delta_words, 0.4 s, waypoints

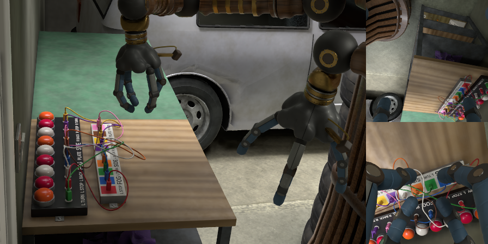R -58 626 1468, 14 99 -2, -80 10 -60, 48, tips 0 -34 179, 34 0 179, 0 34 178, -34 0 179. L 287 563 1050, -9 98 19, -35 15 -93, 195, tips 0 110 179, 110 0 179, 0 -110 179, -110 0 179. Base. Camera 885, 4 42 91, 100 -10 0

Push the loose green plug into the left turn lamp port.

done
